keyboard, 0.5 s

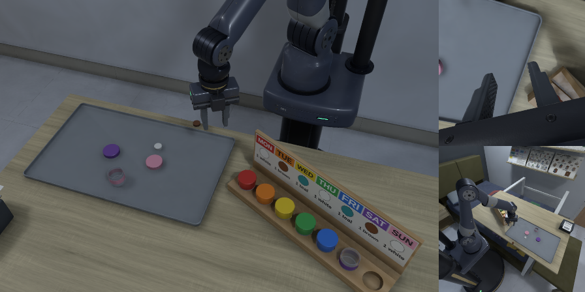R -21 744 763, 0 100 -1, 97 0 24, 40. Base. Camera 871, -1 74 68, 100 1 0

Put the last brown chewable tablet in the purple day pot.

> a44 f32 w92 e17
